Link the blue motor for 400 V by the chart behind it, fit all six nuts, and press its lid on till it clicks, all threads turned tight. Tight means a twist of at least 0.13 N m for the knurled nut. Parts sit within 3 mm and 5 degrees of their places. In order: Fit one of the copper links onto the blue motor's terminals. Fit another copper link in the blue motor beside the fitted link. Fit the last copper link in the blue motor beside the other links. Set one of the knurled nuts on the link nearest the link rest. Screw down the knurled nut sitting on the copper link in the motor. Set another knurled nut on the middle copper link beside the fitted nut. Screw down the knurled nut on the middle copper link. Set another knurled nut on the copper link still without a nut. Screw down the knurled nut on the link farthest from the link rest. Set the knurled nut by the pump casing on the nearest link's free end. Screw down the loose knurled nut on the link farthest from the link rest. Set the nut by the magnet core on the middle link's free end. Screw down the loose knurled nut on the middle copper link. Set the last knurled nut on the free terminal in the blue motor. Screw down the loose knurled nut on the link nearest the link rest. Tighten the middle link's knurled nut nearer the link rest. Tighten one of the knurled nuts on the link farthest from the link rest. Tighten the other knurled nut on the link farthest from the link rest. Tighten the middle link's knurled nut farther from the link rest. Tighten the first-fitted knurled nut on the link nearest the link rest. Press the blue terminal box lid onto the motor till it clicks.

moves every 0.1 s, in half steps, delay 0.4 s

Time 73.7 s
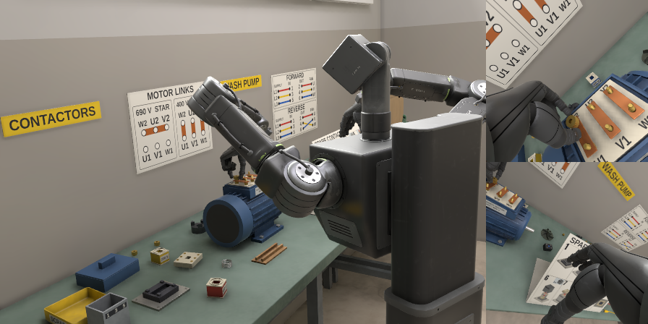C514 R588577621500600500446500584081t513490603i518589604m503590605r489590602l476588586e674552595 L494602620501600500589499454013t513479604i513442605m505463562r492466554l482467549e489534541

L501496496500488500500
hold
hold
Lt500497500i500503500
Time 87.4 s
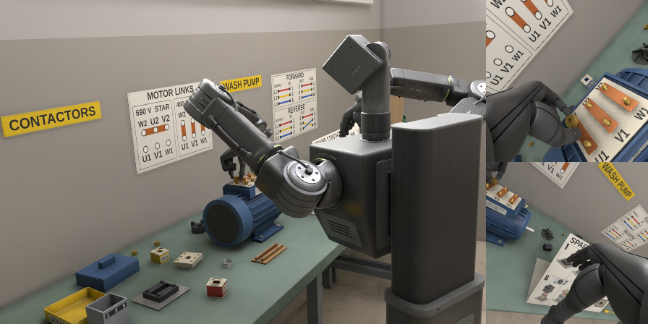C514 R588577622500600500446500584081t513490603i518589604m503590605r489590602l476588586e674552595 L494603620501600500584499446012t513478604i513443605m505464561r492466554l482467548e487534539

hold
hold
L499498496
hold
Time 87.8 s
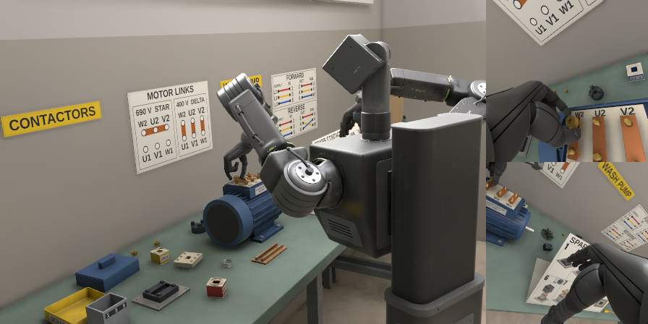C514 R588577622500600500446500584081t513490603i518589604m503590605r489590602l476588586e674552595 L495603620500600500600500505012t512478604i513443605m505464562r492466556l482467550e505533550

Lt500495500i500505500
hold
Lt500495500i500505500
Lt500496500i500500499
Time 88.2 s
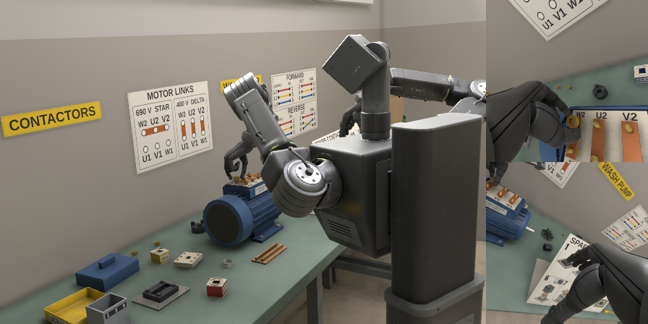C514 R588577621500600500446500584081t513490603i518589604m503590605r489590602l476588586e674552595 L495602620500600500600500508012t512478604i513443605m505464562r492466556l482467550e506533550

L499500496500526500500t500498499i500504499e476498487
L500500498500568500500t500493498i501508498m500500499r500500499l500500499e440492462
L498498498500608500500t501489496i502513496m500500497r500500497l501500498e404490437
L499498496500632498500t501488496i502514496e371514424
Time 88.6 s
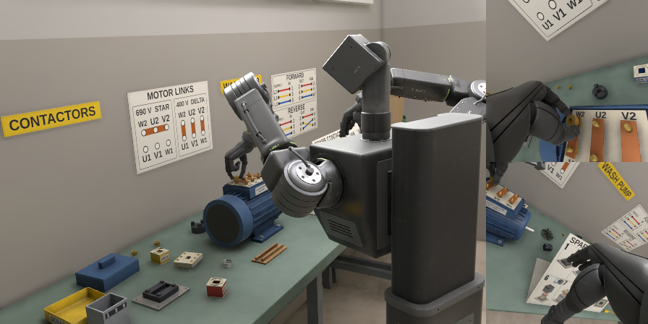C514 R588577621500600500446500584081t513490603i518589604m503590605r489590602l476588586e674552595 L495602620500600500600500508007t513474605i513446605m505463562r492466556l482467550e506533550

L499498496502640498500i502512496m500500497l501500498
L500496498502642500500m500500497r499500498l500500498
L500496498502642500500r499500498
L502496498502644500500m500500497r500500498l500500498
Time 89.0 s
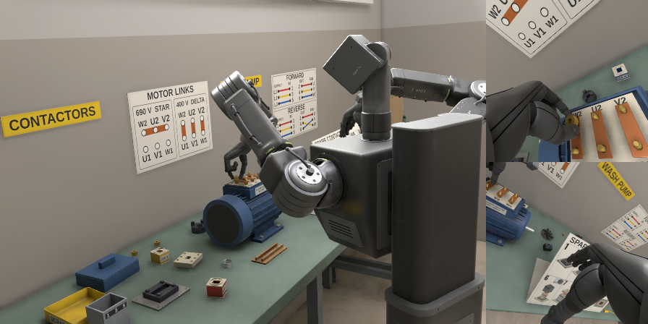C514 R588577621500600500446500584081t513490603i518589604m503590605r489590602l476588586e674552595 L495603620500600499588499452005t514473604i513448605m505463559r492466553l483467548e493532543

L500498498502644500500
L498498498504642497500m500500498r500500498l501499498
L498496498504642499500m500500498r500500498
L498496498504642497500e475606524
